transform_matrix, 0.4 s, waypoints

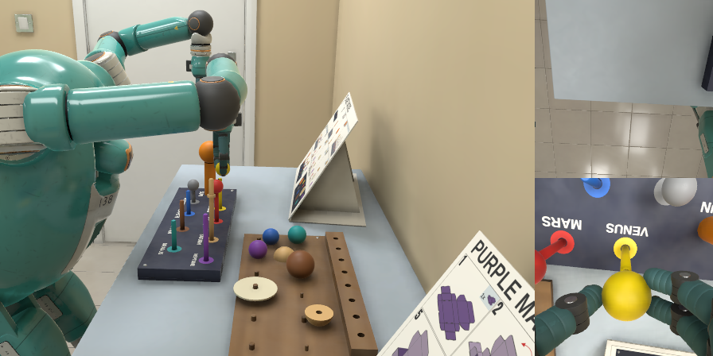R 372 155 129, 1 0 -100, -15 99 0, 28, tips 0 -22 145, 12 22 146, -12 22 146. L 283 460 216, 0 0 -100, 0 -100 0, 126, tips 0 75 145, 12 -74 147, -12 -74 147. Base. Camera 482 -1042 508, 0 95 -32, 100 1 3
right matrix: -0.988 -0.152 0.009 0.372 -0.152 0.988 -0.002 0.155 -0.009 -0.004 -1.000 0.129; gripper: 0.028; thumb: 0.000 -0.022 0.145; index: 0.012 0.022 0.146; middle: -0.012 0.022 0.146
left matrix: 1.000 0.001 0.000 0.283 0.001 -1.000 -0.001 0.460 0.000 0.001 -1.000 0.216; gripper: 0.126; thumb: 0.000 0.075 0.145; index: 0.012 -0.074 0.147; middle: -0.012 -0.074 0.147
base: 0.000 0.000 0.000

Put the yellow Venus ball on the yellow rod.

right matrix: -0.988 -0.152 0.009 0.365 -0.152 0.988 -0.003 0.154 -0.008 -0.004 -1.000 0.123; gripper: 0.013; thumb: 0.000 -0.011 0.141; index: 0.012 0.011 0.143; middle: -0.012 0.012 0.143
